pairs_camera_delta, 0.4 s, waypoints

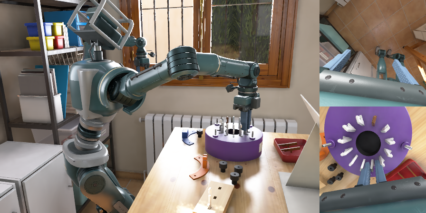R 319 74 1026, 3 97 26, 70 -20 69, 14. L -103 -173 1664, 3 96 27, 48 22 -85, 110. Base. Camera 465, -3 -96 -27

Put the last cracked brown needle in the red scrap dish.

R: position x=-10 y=-46 z=+2 rotation rx=+0.1 ry=+5.9 rz=+1.4 grip=-1 | L: position x=+0 y=+0 z=+0 | base forward=+0 left=+0 turn_left=+0.0
